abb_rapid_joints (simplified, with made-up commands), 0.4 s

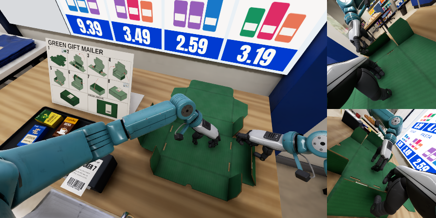R joints 31 33 -27 92 70 -67 -47, 492 -178 53, 5 11 -99, 40 91 12, 25, tips 17 19 106, 16 75 107, 6 44 74. L joints 47 10 -53 74 57 -62 -37, 485 -25 17, 0 0 -100, -20 98 0, 42, tips 15 -18 124, 21 -75 125, 4 -75 125. Torso joints 294. Base. Head 19 50. Camera 144 26 595, 61 21 -77, 33 -94 0
T_ROB_R: MoveAbsJ [30.6,33.2,-26.5,92.3,69.7,-66.9,-46.7], v10, fine, tool0;
T_ROB_R: g_MoveTo 25.3;
T_ROB_R: Set_thumb [17.2,18.9,106.3];
T_ROB_R: Set_index [16.3,74.9,107.1];
T_ROB_R: Set_middle [6.3,43.5,74.5];
T_ROB_L: MoveAbsJ [46.9,9.7,-53.3,74.4,56.8,-62.5,-37.1], v10, fine, tool0;
T_ROB_L: g_MoveTo 42.1;
T_ROB_L: Set_thumb [14.7,-18.4,124.5];
T_ROB_L: Set_index [21.2,-75.5,125.2];
T_ROB_L: Set_middle [4.3,-75.4,125.0];
Set_torso [294.3];
Set_base [0.0,0.0,0.0];
Set_head [19.3,50.1];

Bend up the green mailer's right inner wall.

T_ROB_R: MoveAbsJ [30.5,31.8,-27.3,90.6,68.8,-65.7,-47.5], v30, fine, tool0;
T_ROB_R: g_MoveTo 24.3;
T_ROB_R: Set_thumb [17.0,18.6,106.9];
T_ROB_R: Set_index [16.3,69.9,108.1];
T_ROB_R: Set_middle [6.3,43.5,73.9];
T_ROB_L: MoveAbsJ [46.5,9.4,-53.4,73.2,57.0,-61.5,-38.2], v20, fine, tool0;
T_ROB_L: g_MoveTo 39.4;
T_ROB_L: Set_thumb [15.5,-23.4,124.3];
T_ROB_L: Set_index [21.9,-78.4,126.1];
T_ROB_L: Set_middle [4.4,-75.6,125.0];
Set_base [0.0,0.1,0.0];
Set_head [19.5,50.1];
